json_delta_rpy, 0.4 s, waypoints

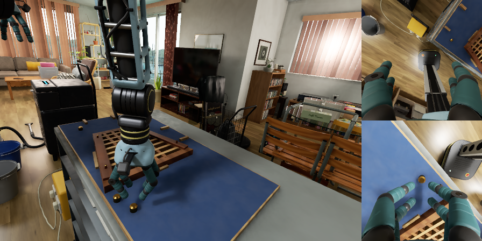R 138 -500 61, 0 0 -100, -24 97 0, 24, tips 19 -20 131, 19 20 131, -19 20 131, -19 -20 131. L 385 144 378, 0 0 -100, 0 -100 0, 112, tips 19 66 131, 19 -66 131, -19 -66 131, -19 66 131. Base. Camera -172 -666 372, 91 21 -35, 25 -97 8

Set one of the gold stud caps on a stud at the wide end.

{"right": {"position": {"x": 0.2, "y": 0.2, "z": -33.0}, "rotation": {"roll": -0.1, "pitch": 0.0, "yaw": 0.0}, "thumb": {"thumb_x": 0.1, "thumb_y": 0.3, "thumb_z": -0.8}, "index": {"index_x": 0.0, "index_y": 0.3, "index_z": 0.1}, "middle": {"middle_x": 0.0, "middle_y": 0.3, "middle_z": 0.1}, "ring": {"ring_x": 0.0, "ring_y": 0.1, "ring_z": -0.4}}, "left": {"position": {"x": -0.1, "y": -0.3, "z": 0.0}}, "base": {"forward": 0.0, "left": -0.1, "turn_left": 0.0}}
